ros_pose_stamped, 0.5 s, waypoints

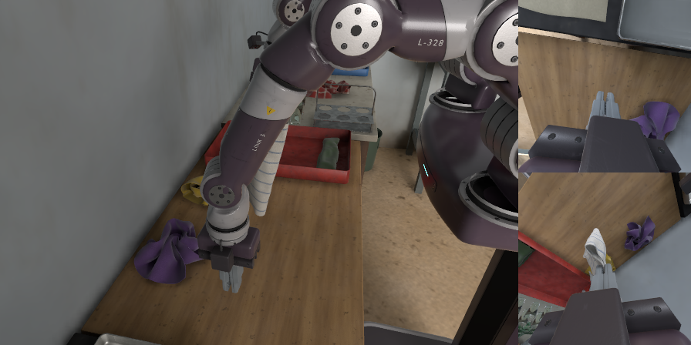R 482 -34 1087, 22 7 -97, 45 88 17, 4. L 468 269 890, 1 0 -100, 100 0 1, 6. Base. Camera 297 685 1419, 23 -81 -55, -97 -26 -2
right_pose: {position: {x: 0.4820, y: -0.0337, z: 1.0873}, orientation: {x: 0.240, y: 0.964, z: 0.062, w: 0.098}}
right_gripper: {position: 0.0035}
left_pose: {position: {x: 0.4676, y: 0.2693, z: 0.8903}, orientation: {x: 0.708, y: 0.706, z: 0.001, w: 0.005}}
left_gripper: {position: 0.0060}
base: {forward: 0.0000, left: 0.0000, turn_left: 0.000}

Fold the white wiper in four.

right_pose: {position: {x: 0.4686, y: 0.0068, z: 1.0768}, orientation: {x: 0.188, y: 0.977, z: 0.064, w: 0.083}}
right_gripper: {position: 0.0062}
left_pose: {position: {x: 0.4682, y: 0.2696, z: 0.8902}, orientation: {x: 0.708, y: 0.706, z: 0.002, w: 0.005}}
left_gripper: {position: 0.0080}
base: {forward: 0.0000, left: 0.0001, turn_left: 0.000}
